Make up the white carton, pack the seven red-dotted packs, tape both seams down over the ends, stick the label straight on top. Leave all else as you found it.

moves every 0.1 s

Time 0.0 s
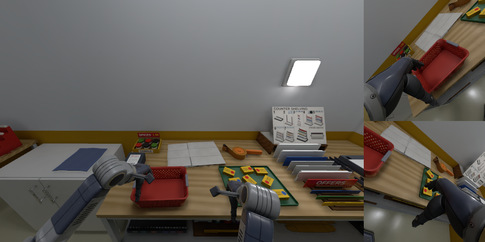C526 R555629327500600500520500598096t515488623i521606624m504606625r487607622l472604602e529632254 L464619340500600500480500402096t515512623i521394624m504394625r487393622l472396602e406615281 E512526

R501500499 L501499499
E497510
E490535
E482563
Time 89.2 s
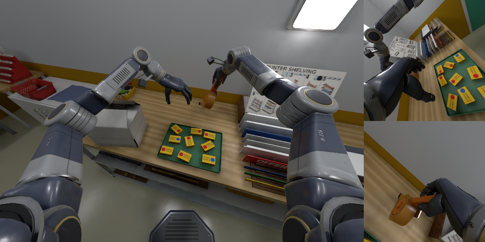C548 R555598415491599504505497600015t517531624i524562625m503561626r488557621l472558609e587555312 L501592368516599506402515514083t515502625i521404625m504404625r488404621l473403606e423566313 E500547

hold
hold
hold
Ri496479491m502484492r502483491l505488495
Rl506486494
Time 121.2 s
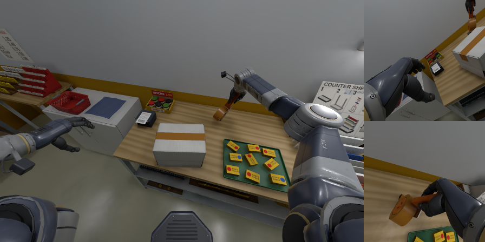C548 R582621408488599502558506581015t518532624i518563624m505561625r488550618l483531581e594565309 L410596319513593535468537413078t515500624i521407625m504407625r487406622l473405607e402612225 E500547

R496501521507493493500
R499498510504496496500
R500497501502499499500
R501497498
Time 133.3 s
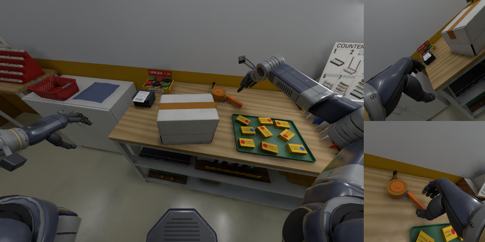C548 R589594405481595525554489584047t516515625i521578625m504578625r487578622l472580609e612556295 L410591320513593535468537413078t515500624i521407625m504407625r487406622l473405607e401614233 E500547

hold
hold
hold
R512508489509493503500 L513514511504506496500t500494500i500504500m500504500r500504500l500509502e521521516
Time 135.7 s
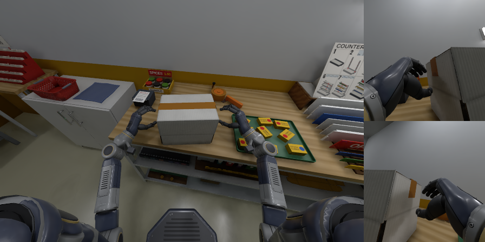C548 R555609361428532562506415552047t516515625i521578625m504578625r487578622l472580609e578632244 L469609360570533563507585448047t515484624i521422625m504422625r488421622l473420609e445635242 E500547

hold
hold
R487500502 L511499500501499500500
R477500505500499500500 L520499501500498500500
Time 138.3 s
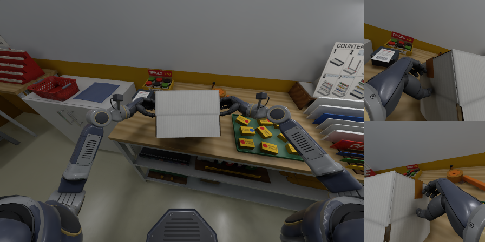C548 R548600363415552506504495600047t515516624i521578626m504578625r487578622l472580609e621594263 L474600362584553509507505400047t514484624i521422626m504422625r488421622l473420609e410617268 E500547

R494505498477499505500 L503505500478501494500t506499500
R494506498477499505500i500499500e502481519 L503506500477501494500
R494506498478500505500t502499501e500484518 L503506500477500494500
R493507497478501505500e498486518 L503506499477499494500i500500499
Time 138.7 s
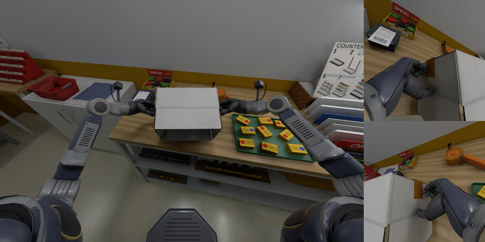C548 R548602363411545490504529596047t515516624i521578625m504578625r487578622l472580609e622586270 L473602362589545491505471404047t515484624i522422626m504422625r488421622l473420609e406610275 E500547

R493507497477501506500i501499501e497487518 L503506499478499494500t506500500
R494507497477501506500 L503507499478499495500i499500500
R494507497477502505500 L503507499477498495500
R494506497478503504500t503498500 L503507499477497495500
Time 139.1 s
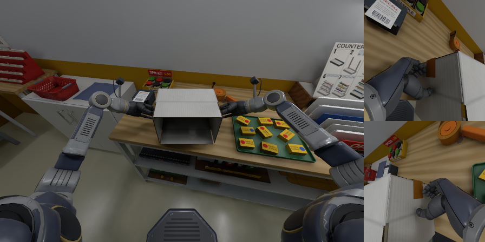C548 R547605362408532480504560580046t515517625i521578626m504578625r487578622l472580609e621582277 L473605362592532480504440420047t515484624i521422625m504422625r488421622l473420609e405606281 E500547

R493506497478503504500 L503507499477497496500
R493506496477503505500e493492517 L503506498477497497500t506500501i500501500
R494506496477503505500t502498500 L503506498477497497500e502489513
R494505496478504504500t502497500 L503506498478496497500e502489513
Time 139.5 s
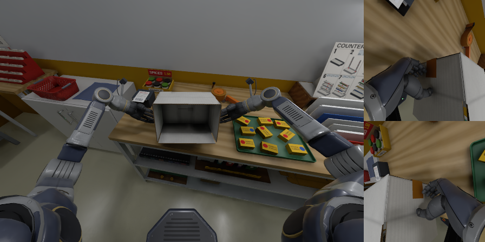C548 R547608362405519477503584555046t516517624i521578626m504578625r487578622l472580609e619578283 L472608362595519475502417445048t516485624i521423625m504422625r488421622l473420609e406602286 E500547

R493505496478504503500i501498500 L503506498478496497500
R493504496478504503500 L503506498477496498500
R493504496478504503500 L504505498477496499500t504498500
R494504496478505503500t500497500 L504505498478496500500
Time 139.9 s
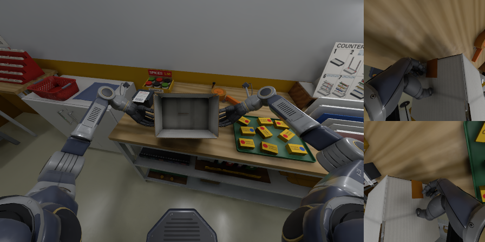C548 R547610361402508480503597524047t517516624i521578626m504578625r487578622l472580609e616577288 L472610362597506477501403476048t517485625i521423625m504422625r488421622l473420609e408599291 E500547

R493504496478505502500 L504505498478495500500t503498500
R493506496477504502500e488497515 L503507497477495500500
R494509496477505502500t499498500 L503510497477496501500t502497500i499499500
R494513497478505501500 L504514497477496501500t501497500i499499501
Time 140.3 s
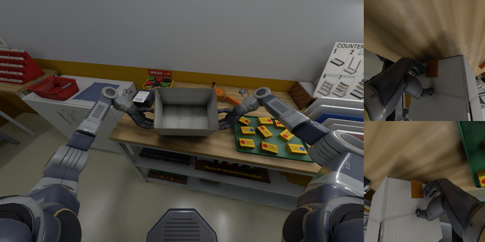C548 R546614361401500488502599489049t516514624i522579626m504578625r487578622l472580609e612576292 L472614362599499484501401510048t518485625i521423625m504422625r488421622l473420609e411597295 E500547

R495516497478505501500t499500500i500496499 L504517497478495501500t500497500
R495517497478505501500t499504500i500497499 L504518497478495502500e510496510
R495517497478504501500t500509500i499496500m500498500 L504518497477495502500t499499500e512494512
R499515497481503501500t500512499i499494500m500497500 L499516497481496502500i501501500
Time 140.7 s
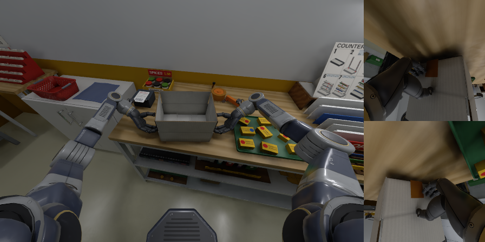C548 R546622361400498496500590457046t516517624i521579625m504577625r487578622l472580609e606580298 L472622362600497493501410543047t518483624i520421626m504422625r488421622l473420609e415596299 E500547

R507511497486503500500 L492511497486498501500t498499500
R514506498492502500500t499494500i500501500m500502500 L486506498492499501500t498500500
R516502498497501500500 L484501499t499501500i500500499
R511499498 L488499499
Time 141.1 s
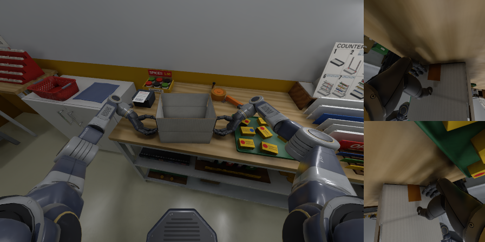C548 R551626360400498499499583445043t515519624i521576625m504577625r487578622l472580609e602581300 L467625362600498496501416555046t516483624i521423626m504422625r488421622l473420609e416594301 E500547

L495499498t499501500
Ri500501500
hold
Lt500502500i500499500l500499500
R502496497504495500500 L495496496505504502500t500510500i500491500m500491500r500491500l500491500
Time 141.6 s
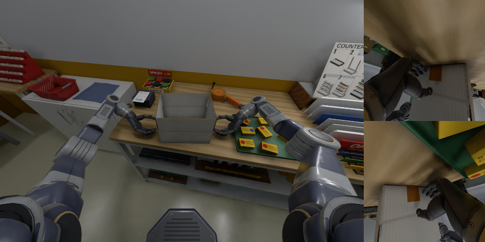C548 R552625361400498499499583445047t515516624i521578625m504578625r487578622l472580609e602581300 L466625362600498496501416555047t515484624i521422625m504422625r488421622l473419609e416594301 E500547

R505492495511489500500 L487491491514511506500t500518500i500483500m500483500r500483500l500484498
R505489494515485500500 L483487488520515508500t500516500i500485500m500484500r500484500l500487497
R505488493515483500500 L482486487522516509500m500491500
R506487494515483501500e496486507 L482486487521516509500e481488491
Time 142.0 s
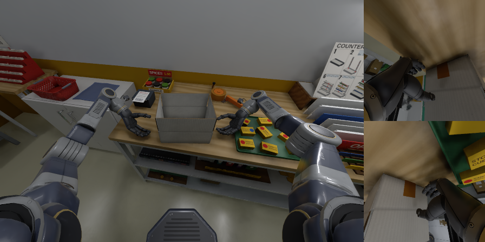C548 R554622358403500478509592463047t515516624i521578625m504578625r487578622l472580609e601577302 L459621357596513477519406529082t515502625i521405625m504405625r487404622l472403606e409591298 E500547

R506487494516484501500e499485505 L483486487521516508500i500499500e477484489
R505487494516484500500 L483486487521516508500e477483487
R505487493516483500500 L483486487521515508500e480487487
R505486493517482500500 L484487487520515508500e480486484
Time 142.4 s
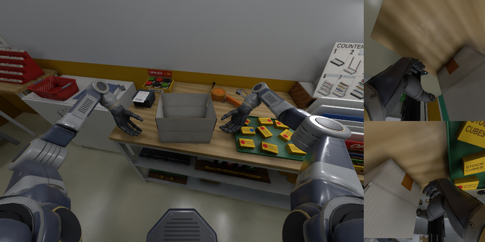C548 R557616355411508454514598490047t515516624i521578625m504578625r487578622l472580609e602571303 L451616351586535462534406491084t515503625i521404625m504404626r487403622l472403606e399585291 E500547

R505485494518482500500 L485488487519515508500e479482482
R504483494518481500500 L485489487519514508500e481486481
R504482493518480501500 L485490487518513507500
R504482493519480501500 L485490487518513507500
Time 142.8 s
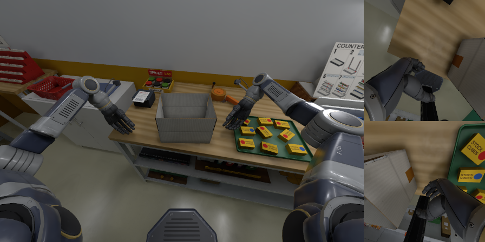C548 R560610352428523434512597521047t515516624i521578625m504578625r487578622l472580609e605564301 L443612345571556458539419457084t515503625i521404625m504404626r487403622l472403606e390579282 E500547

R503482494519480500500 L486490487518513507500
R503481493519480500500 L486490486518514507500
R504481492519480501500e510483489 L486490486518514507500
R504481492519481501500 L486490486518513508500e489500473
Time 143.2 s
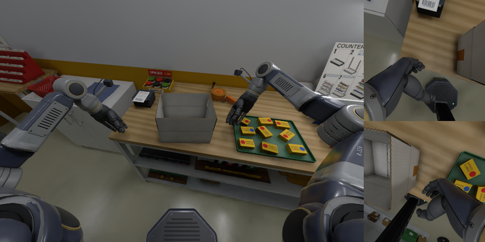C548 R563602349450544425500586551047t515516624i521578625m504578625r487578622l472580609e610557297 L436609340555575464535440428084t515503625i521404625m504404626r487403622l472403606e385579271 E500547

R504481492519481500500 L486491486518513508500e491501472
R504482492519480500500 L485491486518513507500e493505469
R504482492519480501500 L485491485517513507500e496512469
R503482491519480501500 L486491485517514507500e500518470
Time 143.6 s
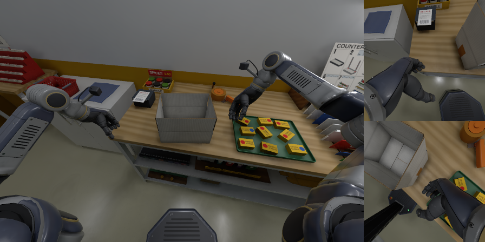C548 R565595346473566430480567571047t515516624i521578625m504578625r487578622l472580609e615551291 L429606335539589477524466409084t515503625i521404625m504404626r487403622l472403606e381582257 E500547

R504482490519480500500 L486492486518514507500e502518467
R504482490519480500500 L485492485518513507500
R505482490519480501500 L485492484518513507500
R505482490519480501500 L485492485518514507500
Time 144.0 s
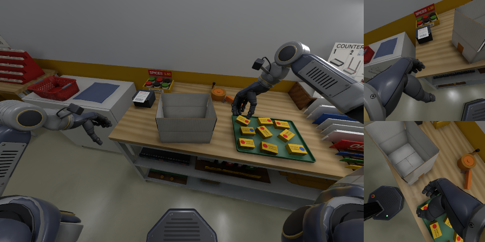C548 R568588343492585448456544578047t515516624i521578625m504578625r487578622l472580609e621549283 L422603329526596497506495400084t515503625i521404625m504404626r487403622l472403606e384591242 E500547

R505483490519480501500 L485492485518514508500
R505483490518480500500 L486492485518513508500e520528472
R505483490518480500500 L485493485518513507500e528537481
R505483489519480501500 L485493485517514507500e533541492
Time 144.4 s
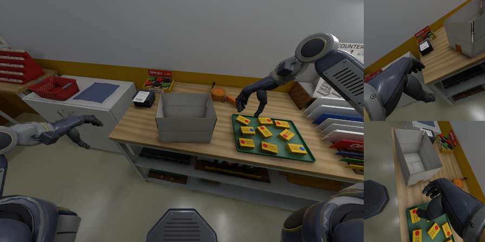C548 R570581340505596474432522570047t515516624i521578625m504578625r487578622l472580609e625551275 L414599324516597520484523404084t515503625i521404625m504404626r487403622l472403606e393604229 E500547

R505484489519480501500 L484493485517514508500e534538500
R504488492513485500500 L489496489513510506500e524526503
R502495496505494500500 L495499495e510510502
Le501501501
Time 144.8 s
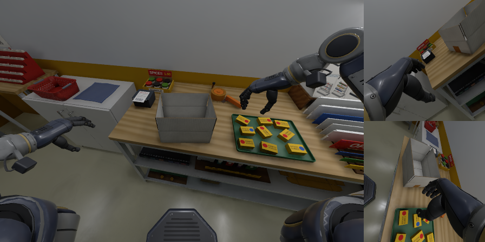C548 R572576338507600495419509557047t515516624i521578625m504578625r487578622l472580609e628555269 L409597321513593536469538413084t515503625i521404625m504404626r487403622l472403606e403615230 E500547

hold
L501500499500501500500
R500500498500500500500
L500499498
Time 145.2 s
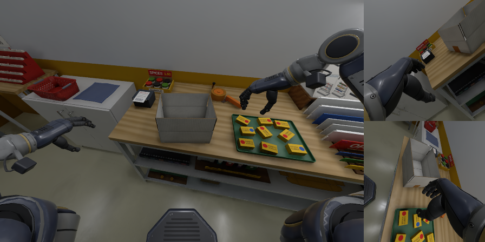C548 R572576338507600495419509557047t515516624i521578625m504578625r487578622l472580609e628555269 L410597321513593535468538413084t515503625i521404625m504404626r487403622l472403606e404615229 E500547

Rt500496501i501505501m500502501r500498500
Rt500487502i501514502m501510502r500484493l502492499
Rt500479500i502519501m502519501r501469477l505471490
R500499499t501478498i502518499m502523499r503466454l507460468
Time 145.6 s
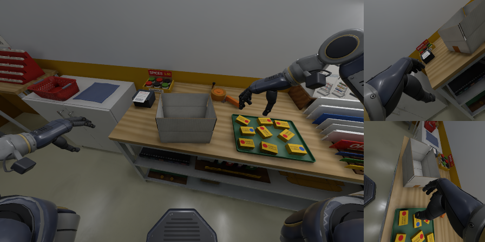C548 R572576338507600495419509557072t515503626i522592627m505589627r487559612l474567607e628555269 L410597320513593535468538413084t515503625i521404625m504404626r487403622l472403606e404615229 E500547

Rt501485497i502514497m502518498r503481457l505471456
Rt500492498r501494475l501491466
Rl500500485
Rm500501500r500500498l500502495
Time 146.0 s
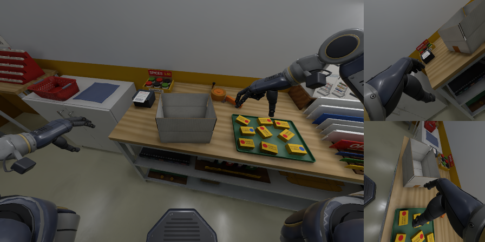C548 R572576338507600495419509558096t515488623i524604625m507606625r490539570l478539563e628555269 L410597320513593535468538413084t515503625i521404625m504404626r487403622l472403606e403615229 E500547

Rr500501496l501500497
hold
Rr500500498 B501499499
Rr500500499 B505491491
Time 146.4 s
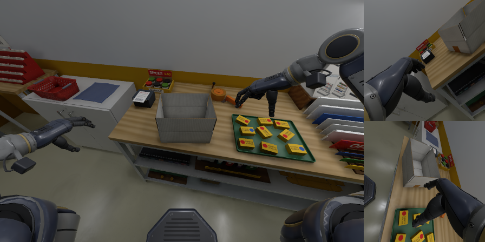C548 R572576338507600495419509558096t515487623i524604625m507607625r490540567l479539560e628555269 L410597320513593535468538413084t515503625i521404625m504404626r487403622l472403606e404615230 E500547

B512478477
B520466463
B524458456
B524456455
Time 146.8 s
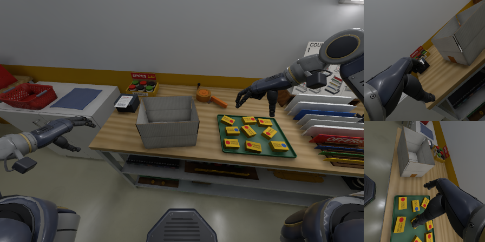C548 R573576338507600495419509558096t515487623i524604625m507607625r490540566l479539560e629555269 L410597321513593535468538413084t515503625i521404625m504404626r487403622l472403606e404615230 E500547

B521461460
B515473471
B507487486
hold
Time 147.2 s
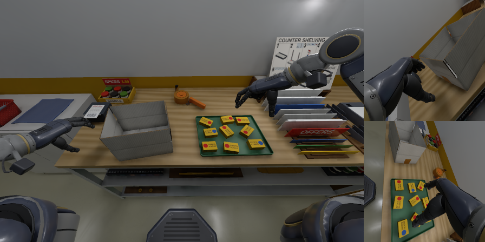C548 R571577337506600495419508558096t515487623i524604625m506607625r490540566l479539560e626555267 L409597320512593535468537413084t515503625i521404625m504404626r487403622l472403606e401615228 E500547

hold
hold
hold
hold
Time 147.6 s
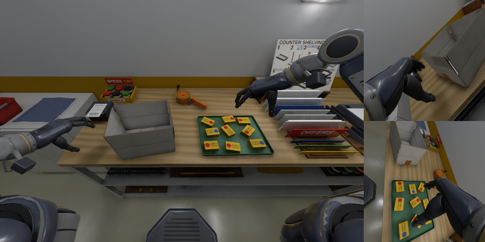C548 R572576338507600495419509558096t515487623i524604625m506607625r490540566l479539560e629555269 L410597321513593535468538413084t515503625i521404625m504404626r487403622l472403606e404615230 E500547

hold
hold
hold
hold
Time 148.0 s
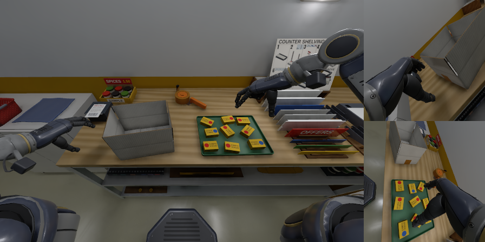C548 R572576338507600495419509557096t515487623i524604625m506607625r490540566l479539560e628555269 L410597320513593535468538413084t515503625i521404625m504404626r487403622l472403606e403615229 E500547

R499497496503490504500t500502500i500499500m500498500
R498496494505479508500t500510501i500490500m500489500
R500502498506475509500t500514501i500490500m500487500
R501510503507475508500t500513501i500492499m500488500e495524511
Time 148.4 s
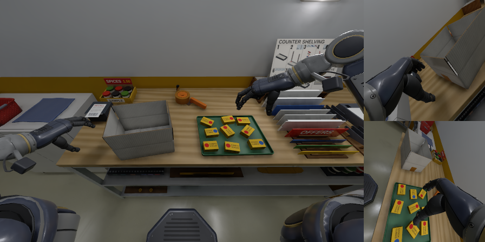C548 R571576337498600502406497535085t515495624i524594626m506597625r490540566l479539560e628563271 L410597320513593535468538413084t515503625i521404625m504404626r487403622l472403606e403615230 E500547

R503518510508476507500t500508501i500491499m500488500e494522511
R506525515508476506500i500495500m500494500
R506532520509475505500t500503498i500495500m500495500
R506538524509476504500t501500500i500497500
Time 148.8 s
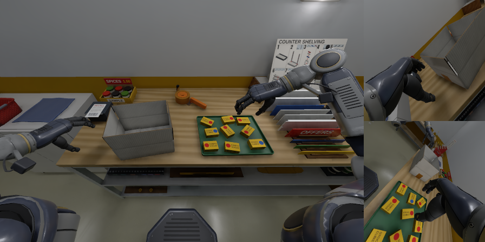C548 R573587344485598511401486497067t515504625i524587625m506587625r490540566l479539560e624573277 L410597320513593535468538413084t515503625i521404625m504404626r487403622l472403606e403615230 E500547

R503545526508478502500t501517500i499488500m500489499r500500498l500500498e483515525
R498551526508480498500t500504500i500498500m500498500r500500499l500500499e481512526
R492555523507483494500r500500501e481510524
R487554518505487492500t499496500r500500501l500500501e482509520
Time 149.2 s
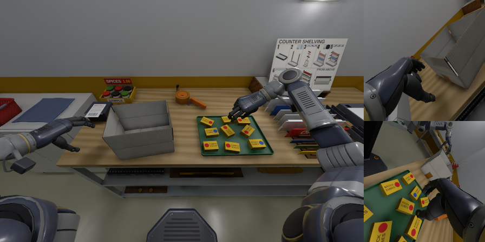C548 R572609356483597516407489466056t515511625i523582625m506582625r490540566l479539559e615579288 L410597320513593535468538413084t515503625i521404625m504404626r487403622l472403606e403615229 E500547

R487543512503491492500t500499500
R490529507502494494500
R496515503
R499504500
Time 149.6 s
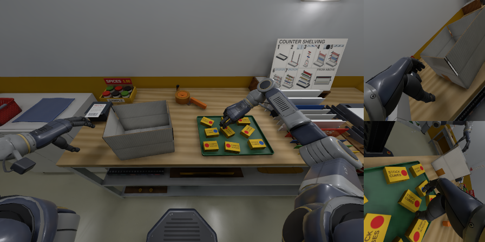C548 R568624360489598518410498456058t515510625i523583625m506584625r490540566l479539560e610582293 L410597320513593535468538413084t515503625i521404625m504404626r487403622l472403606e404615229 E500547

hold
hold
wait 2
R501499499
hold
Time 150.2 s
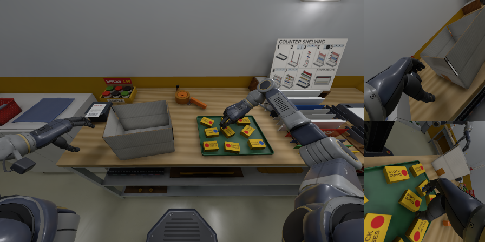C548 R568624360489598518410498456058t515510625i523583625m506584625r490540566l479539560e610583292 L410597320513593535468538413084t515503625i521404625m504404626r487403622l472403606e404615229 E500547

R501499500
hold
R500499499
hold
R499506500t500503500i500498500m500499500
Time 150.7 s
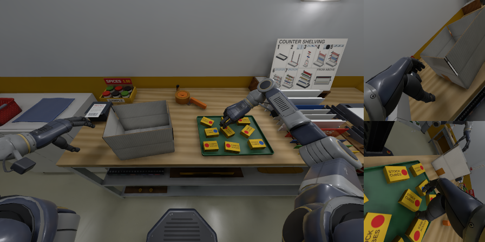C548 R568624360489598518410498457058t515510625i523583625m506584625r490540566l479539560e610582293 L410597320513593535468538413084t515503625i521404625m504404626r487403622l472403606e404615229 E500547

R497518502t500510499i500495500m500495499r500501498l500500498
R497524502500501500500t500504500i500498500m500498500r500501500l501500500
R498520501t500498500l500500501
R500513499i500502500r500500501l500500501e499502500
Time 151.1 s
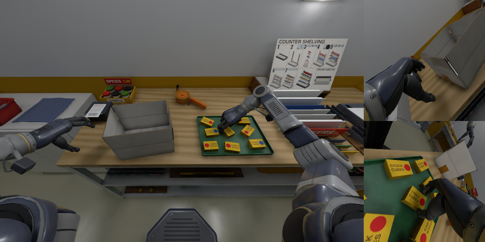C548 R567632361489598518410498457051t515515625i524580625m506581625r490541566l479539559e608586293 L410597320513593535468538413084t515503625i521404625m504404626r487403622l472403606e404615229 E500547

hold
R501500499
hold
hold
Rt500505500i500495500m500495500
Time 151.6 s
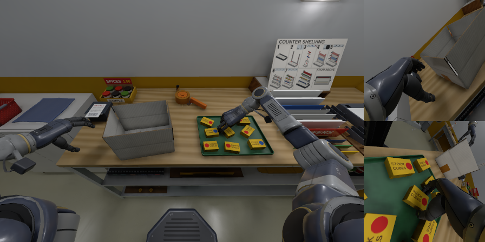C548 R567634361489598518410498457054t515512625i523581625m506581625r490541566l479539560e608586293 L410597320513593535468538413084t515503625i521404625m504404626r487403622l472403606e404615229 E500547

hold
Rt500505500i500495500m500495500
Rt500501500i500499500m499500500
Rt500505499i500498500m500498500r500500499l500500499
Rt500510498i500497499m500496499r500500497l501500497
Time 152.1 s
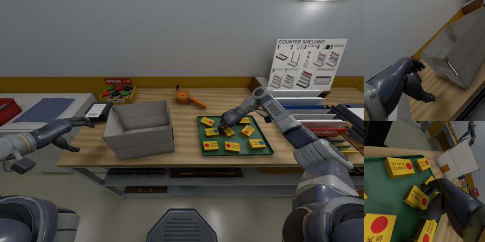C548 R567634361489598518410498457045t515517624i524577625m506577625r490541566l479539559e608586293 L410597320513593535468538413084t515503625i521404625m504404626r487403622l472403606e404615229 E500547

Rt501511498i500495499m500495498
Rm500495499r500500497l501501497
Rt501511499i499494500m500493499r500500497
Rl500500498
Rr500500497l500500498
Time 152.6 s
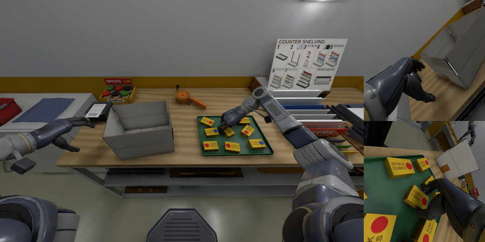C548 R567634361489598518410498457043t515518624i523576625m506576625r490540561l479540555e608586293 L410597320513593535468538413084t515503625i521404625m504404626r487403622l472403606e404615229 E500547

hold
Rt500511498m500495499r500500497l500501498
R498488499
R494469498
R487454496501501499500r499501498l500501498
